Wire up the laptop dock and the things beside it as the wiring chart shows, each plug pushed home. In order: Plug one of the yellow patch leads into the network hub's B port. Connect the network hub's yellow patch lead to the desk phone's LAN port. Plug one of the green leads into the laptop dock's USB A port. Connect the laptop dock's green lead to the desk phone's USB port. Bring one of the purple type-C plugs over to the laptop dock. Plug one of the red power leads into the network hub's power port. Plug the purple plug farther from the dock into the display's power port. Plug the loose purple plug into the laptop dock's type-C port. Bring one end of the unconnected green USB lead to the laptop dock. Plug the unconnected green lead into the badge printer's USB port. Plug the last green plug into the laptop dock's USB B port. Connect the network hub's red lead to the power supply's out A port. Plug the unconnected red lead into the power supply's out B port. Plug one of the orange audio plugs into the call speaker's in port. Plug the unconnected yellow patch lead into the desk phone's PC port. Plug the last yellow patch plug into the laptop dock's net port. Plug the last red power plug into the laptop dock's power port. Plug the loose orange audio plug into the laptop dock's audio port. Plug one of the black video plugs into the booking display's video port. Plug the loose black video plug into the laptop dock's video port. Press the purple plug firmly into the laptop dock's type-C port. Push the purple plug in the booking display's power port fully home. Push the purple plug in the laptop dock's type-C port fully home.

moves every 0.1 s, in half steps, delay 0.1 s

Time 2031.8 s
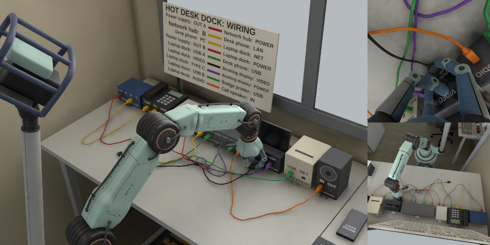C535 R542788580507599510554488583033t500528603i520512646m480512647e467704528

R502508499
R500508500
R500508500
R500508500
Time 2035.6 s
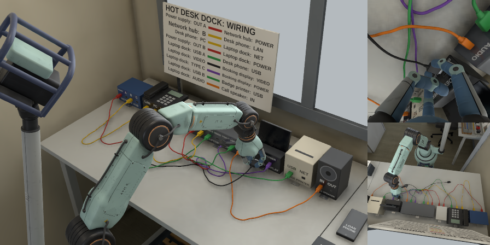C535 R543782577514598516563479574025t500528603i516505648m485507648e463698524

hold
hold
hold
R501500502502502499500
R504500502
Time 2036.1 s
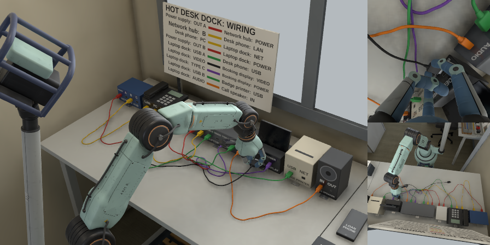C535 R543782577514598516563479574025t500528603i516505648m485507648e463698524

R505500504503504498500
R505502504
R504500502502502499500
R505500504502502499500
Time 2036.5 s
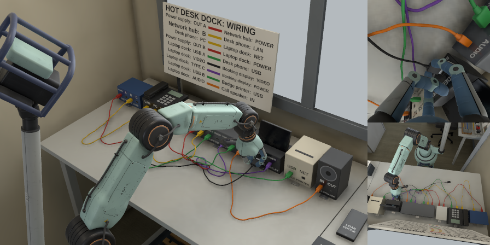C535 R544782578515597518565476572025t500528603i516505648m485507648e463698524

R504500502502502499500
hold
hold
hold
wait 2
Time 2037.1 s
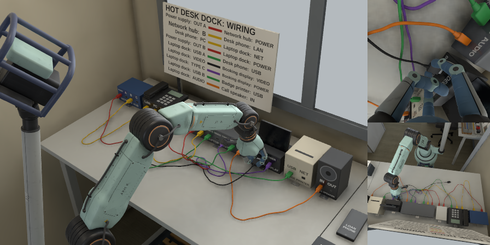C535 R545782579516597518566476571025t500528603i516505648m485507648e463698524

R500498500
R501498502
R504498502
hold
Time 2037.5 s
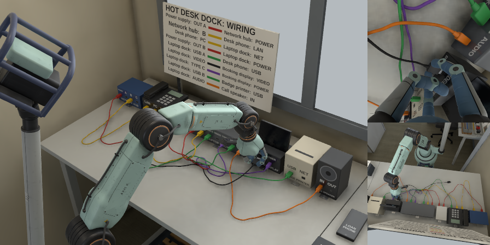C535 R545782579516597518566475571025t500528603i516505648m485507648e463698524

R502500503
R502500503
R502500503
hold
